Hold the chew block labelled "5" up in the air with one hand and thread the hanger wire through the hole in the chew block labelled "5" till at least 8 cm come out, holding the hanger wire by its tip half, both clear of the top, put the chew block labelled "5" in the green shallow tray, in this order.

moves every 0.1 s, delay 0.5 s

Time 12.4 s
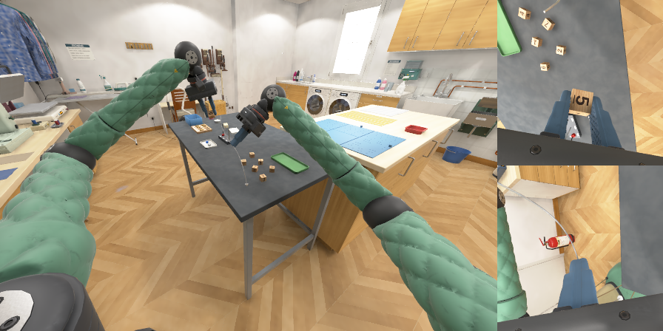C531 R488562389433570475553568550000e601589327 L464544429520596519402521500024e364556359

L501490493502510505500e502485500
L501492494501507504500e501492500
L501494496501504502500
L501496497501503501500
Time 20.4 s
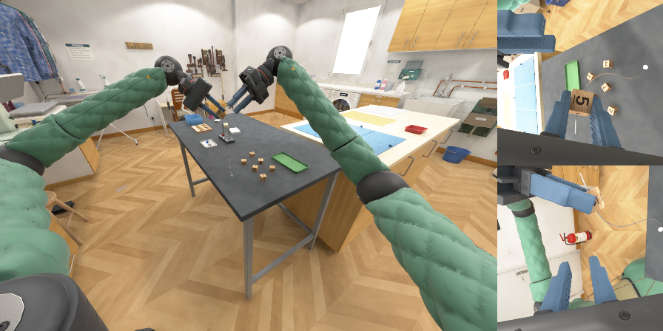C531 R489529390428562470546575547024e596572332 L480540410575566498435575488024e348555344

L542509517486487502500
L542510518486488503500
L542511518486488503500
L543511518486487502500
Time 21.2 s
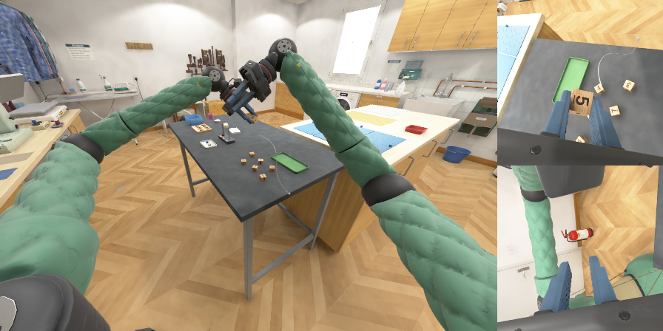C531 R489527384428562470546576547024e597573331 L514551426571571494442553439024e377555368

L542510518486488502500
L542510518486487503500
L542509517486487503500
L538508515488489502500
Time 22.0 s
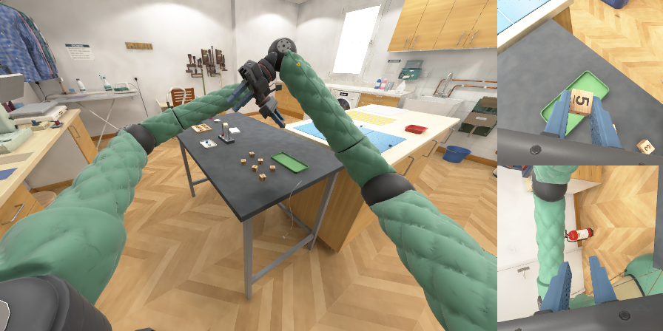C531 R489527384428562470546576547024e597572331 L552562442567573488470512405024e412553382

L503500499499499500500e511506502
hold
hold
hold
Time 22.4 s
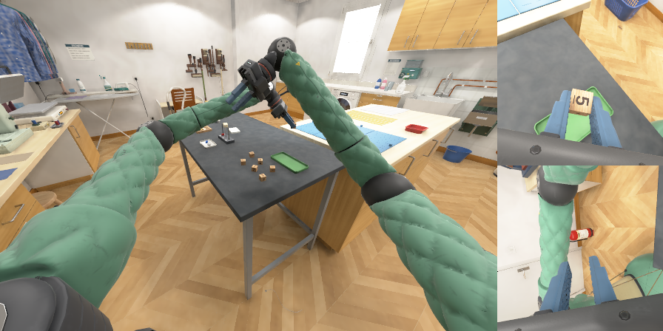C532 R489527384428562470546576547024e596572331 L561564447567573486479501402024e422552385

L501498498
hold
hold
hold
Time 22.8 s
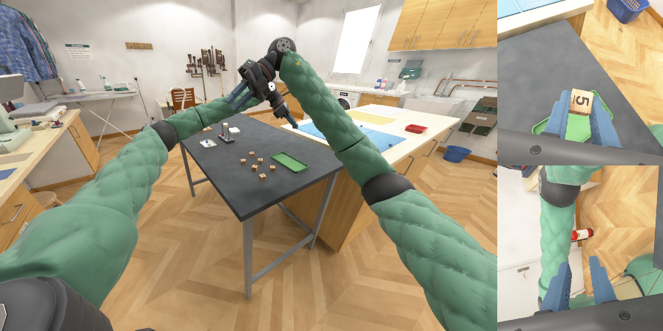C531 R489526384428562470546576547024e596572331 L562564447567573486481499402024e423551385

L499509499
L497521500
L494533500
L493538500
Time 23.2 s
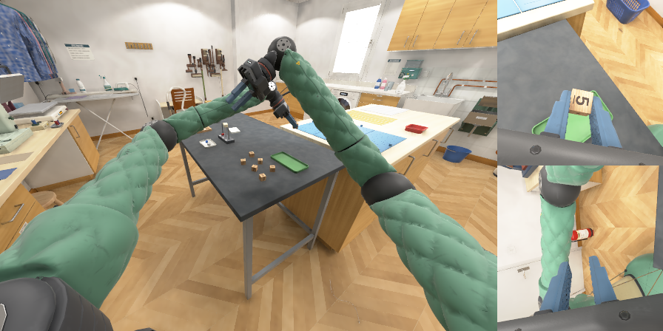C531 R489526384428562470546576547024e596572331 L562564447567573486481499402024e423552385

L493542500
L493540500
L493539500
L493538500e500521498
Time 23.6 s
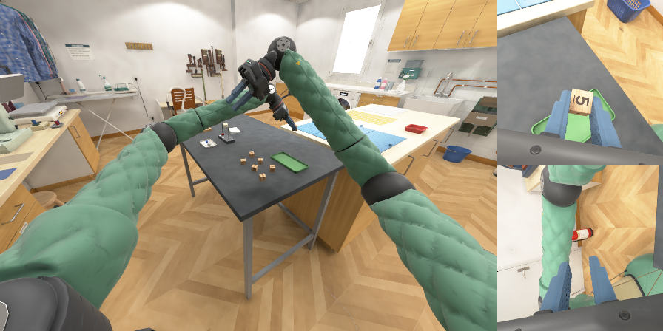C531 R488526384428562470546576547024e596572331 L561570448567573486481499402024e421556385

L493535500e502518499
L493533500
L495529500
L497521499
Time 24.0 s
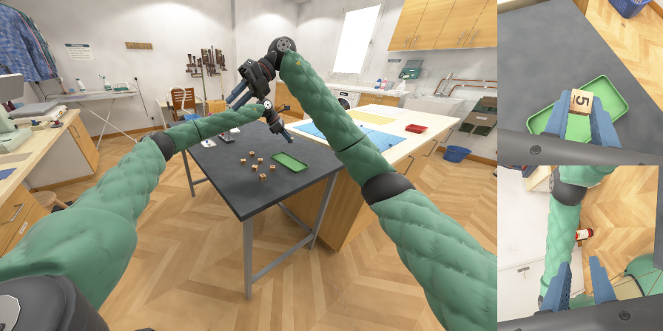C531 R489526384428562470546576547024e597572331 L558591448567573486481499402024e418565384

L499513499
L500508498
L501504498
L501503498
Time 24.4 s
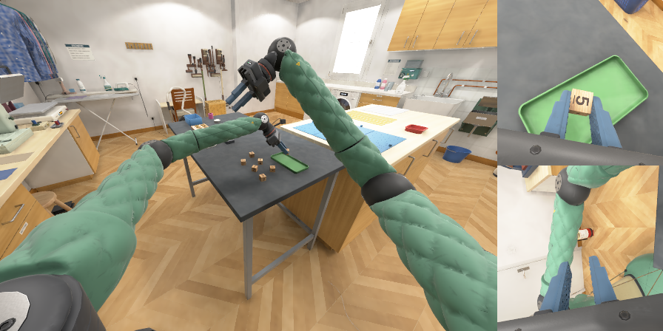C531 R489527384428562470546576547024e597572331 L555604449567573486481499402024e415571382

hold
L500499499
hold
hold
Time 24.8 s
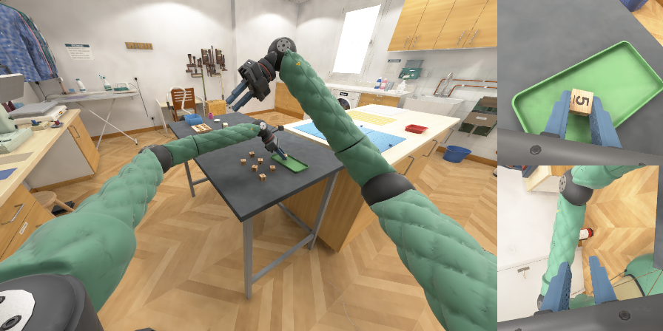C531 R489527384428562470546576547024e597572331 L555610449567573486481499402024e415574382

L501499499501500500520
L501498498
L500494498
L498486499
L496477499
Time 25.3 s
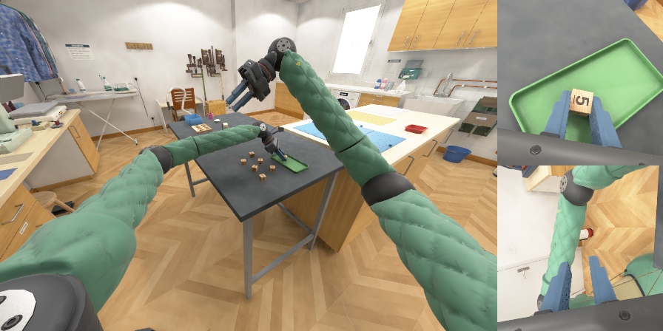C531 R489527384428562470546576547024e597572331 L555611449567573486481499402024e415574382

L493471499
L488464500
L484457502
L480454503e497483501
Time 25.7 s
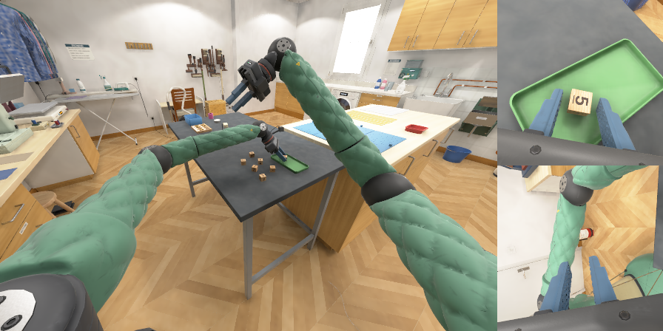C531 R489527384428562470546576547024e597572331 L554608449567573487481500402044e414573382

L479455503e497481501
L483463502e500488501
L487472501e503493502
L494486500
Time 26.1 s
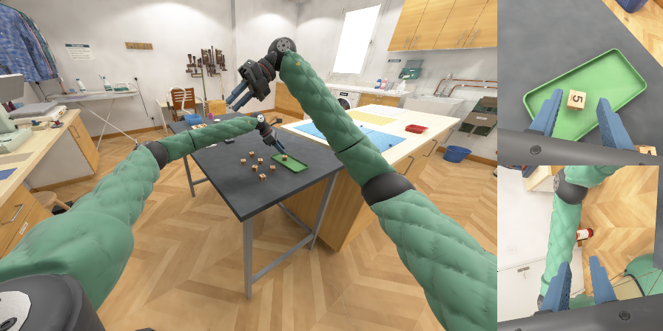C531 R489527384428562470546576547024e597572331 L550595450567573487481500402044e411567382

hold
L501498498
hold
hold
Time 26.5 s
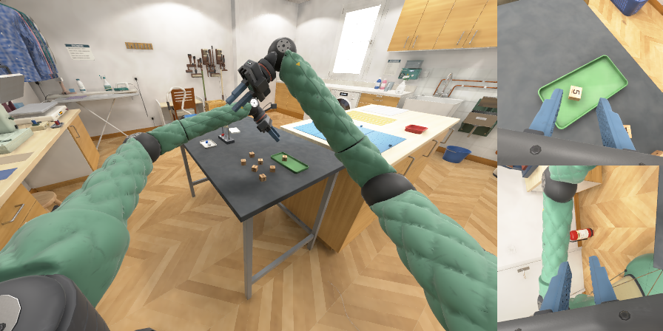C531 R489527384428562470546576547024e597572331 L542580451567573487481500402044e407560381

hold
R512503498501505499490 L504504498501500504500
R525509497501510498500 L508512497501500509500
R538514496500514498500 L513519496502501513500
R543516496500516497500 L514521496503501515500
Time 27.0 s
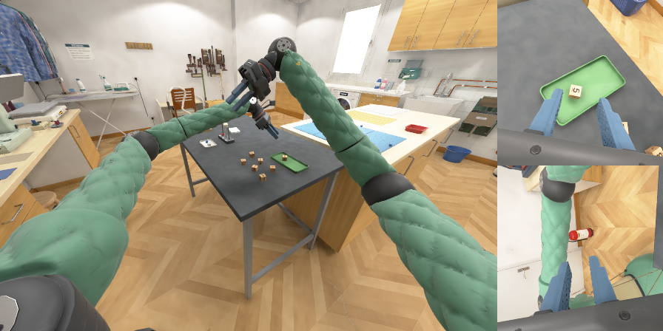C531 R489527384428562470546576547024e597572331 L542579451567573487481500402044e406560381

R546518496500518496500 L514523496504500516500
R545518495500518497500 L512522496504500516500
R545518496500518497500 L510520497503500515500
R546518496500518496500 L509516497503500513500
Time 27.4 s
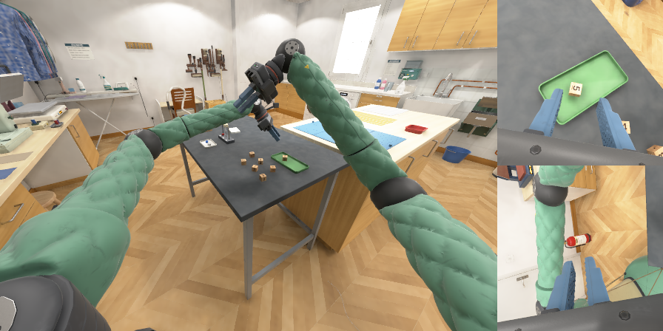C531 R498531383426564479553574541014e608576327 L544584451559580488480499402044e412558382

R548518495500518496500 L507512497502500509500
R547519495500518496500e536515470 L506507497501500506500
R547518496500518496500 L502502499
R547518496500518496500
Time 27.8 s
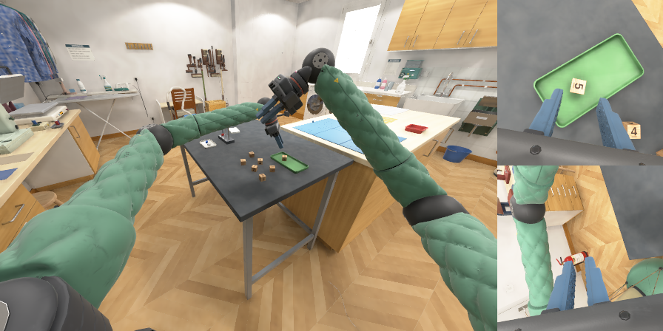C531 R516539382426568499565571525014e626582316 L549594450539591492480500402044e421554385

R549518495500518496500 L500499499
R548518495500518496500
R548519495500518496500
R548519495501518497500
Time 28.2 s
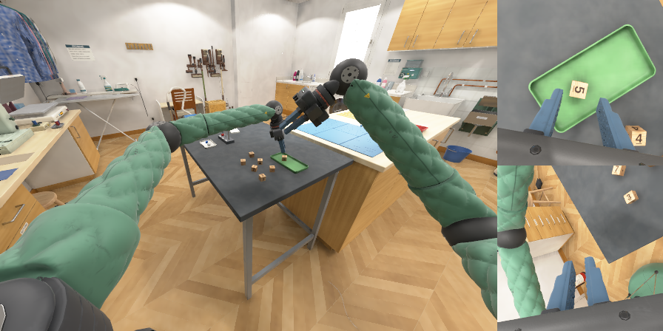C531 R535548380433572518574568506014e643587303 L551598450530595493480500402044e426552386

R549518495501518497500
R550518494500519496500
R549518494500518496500e520507467
R549518495500518496500e518508468
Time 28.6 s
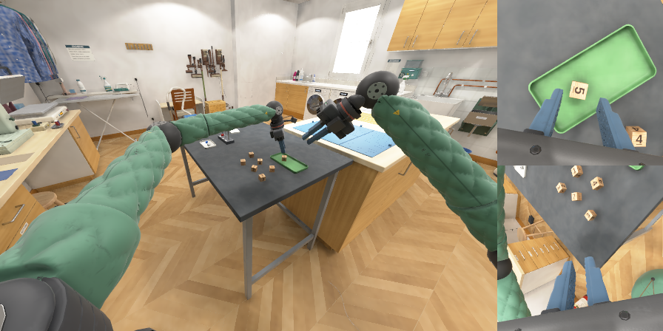C531 R556556379444575535576563486014e657589288 L551599450530595493480500402044e426553386

R549518495500518496500
R549518494500519496500
R549518493500519496500
R549518493500518496500
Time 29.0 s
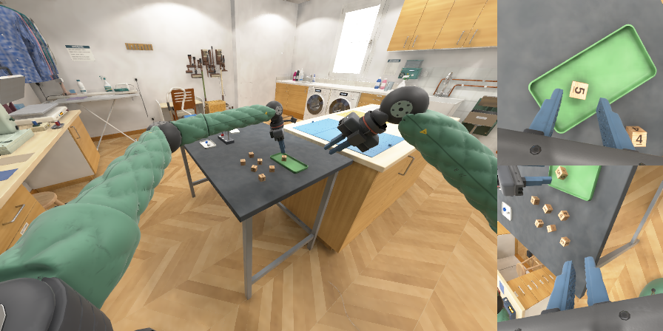C531 R579565377461578550572559464014e668591272 L551599450530595493480500402044e426553386

R548517494500518496500
R549518494500519496500
R548518493500518496500
R549518493500518496500
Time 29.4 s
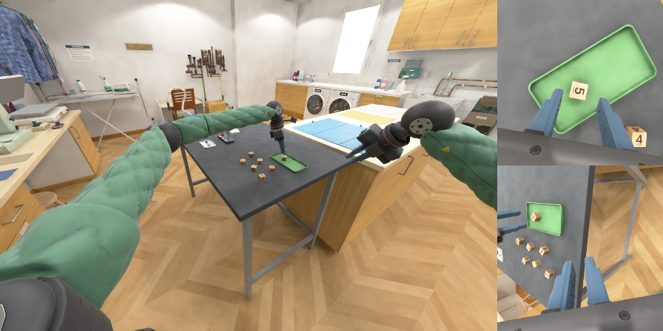C531 R597572375477579557564556447014e676592257 L551598450530595493480500402044e426553386

R548517493500518496500
R548517492500518496500e503506482
R542515493501516496500
R535513494501514497500
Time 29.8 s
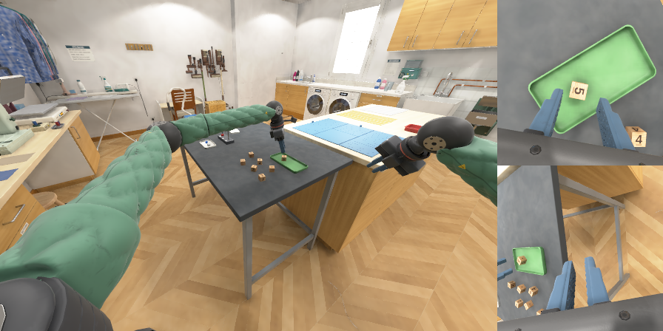C531 R621581372500580560549553431014e681592244 L551598450530595493480500402044e426553386

R525509496500510498500
R517505497500507498500
R508502498500504499500
hold
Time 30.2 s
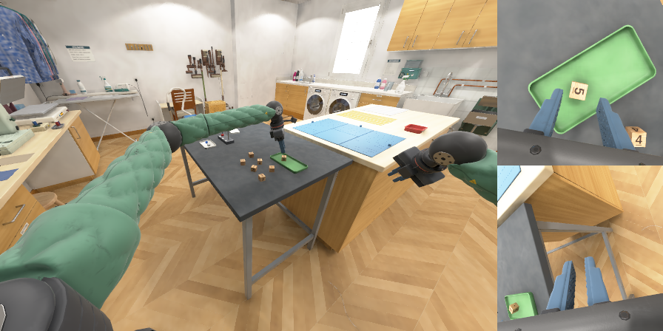C531 R640589369518579558533551421014e683593234 L551599450530595493480500402044e426553387

hold
hold
hold
hold
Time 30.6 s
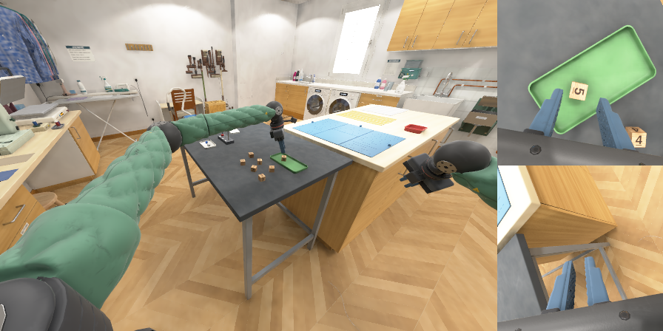C531 R646592368525579557527551418014e684593230 L551599450530595493480500402044e426553387

R497498500 L498499499
R496497501 L497499499
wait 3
R501512498499504501500 L501509499
R502527498499509503500 L503520499501500501500
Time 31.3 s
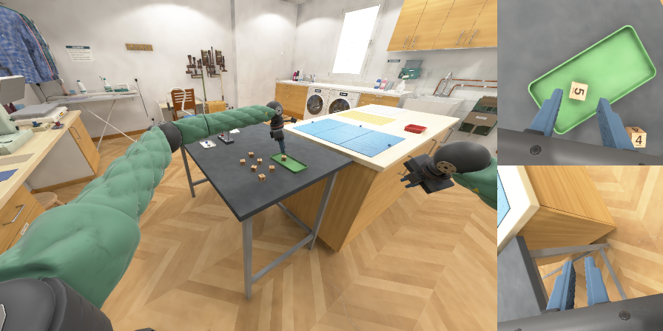C531 R646592368525579557527551418014e684593231 L551599450530595494480500402044e426553387

R503541498499513505500 L504525500
R505548498499516506500 L503520500
R506553497499517507500 L501515499
R505552497499517507500 L500510498
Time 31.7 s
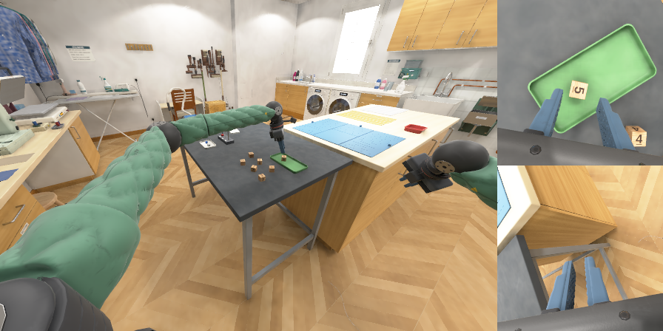C531 R646593368525579556525550417014e684594231 L551600450530595494480500402044e426554387

R504552496498517507500 L500507498
R504551497498517506500 L500504499500500499460
R505551497499517506500e486529504 L499502500500500499460
R505553497499517507500 L499498500500500500460
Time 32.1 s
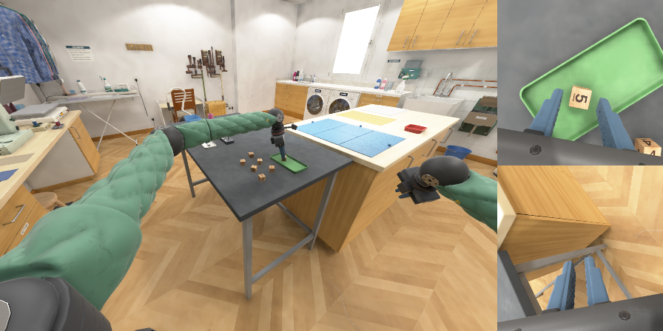C531 R648611367529582549505550414014e681602230 L552609450529595494480500402044e427557387

R504552497499517507500 L499490500500500500462
R504553497498517507500 L499480499
R504552496498517506500 L499468497e508488502
R504551497499517506500 L499458494499499500500e508481501
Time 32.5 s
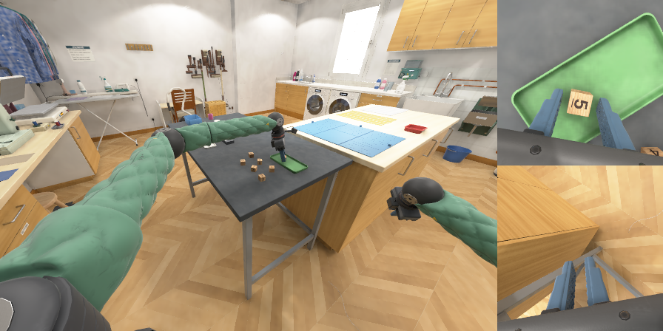C531 R651636366532587539475547415014e677612229 L553612450530595494480500402038e427559387

R504551497499517507500 L499453485495495502500
R504552497499517507500 L498452476491491503500
R504551497499517506500e480527507 L499452470488489504500
R504551497499517506500e478527507 L498452467487487504500
